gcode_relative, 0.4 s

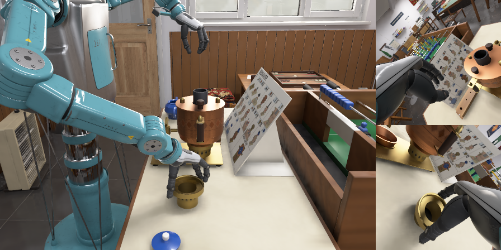R 438 -344 58, 3 2 -100, 76 65 3, 96, tips 15 -12 123, 24 104 125, 7 106 126. L 452 96 356, 8 -3 -100, -93 35 -9, 26, tips 15 -26 124, 23 -67 126, 6 -68 125. Base. Camera 471 -1015 529, -4 92 -40, 100 4 -1

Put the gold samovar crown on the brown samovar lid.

T1 G91 G1 X0.0 Y0.0 Z0.0 A0.0 B0.0 C0.0 S78.3
T1 M100 (thumb) 0.0 0.8 0.1
T1 M100 (index) 0.4 0.4 -0.1
T1 M100 (middle) -0.2 -5.8 0.0
T2 G91 G1 X0.0 Y0.0 Z0.0 A0.0 B0.0 C0.0 S26.3
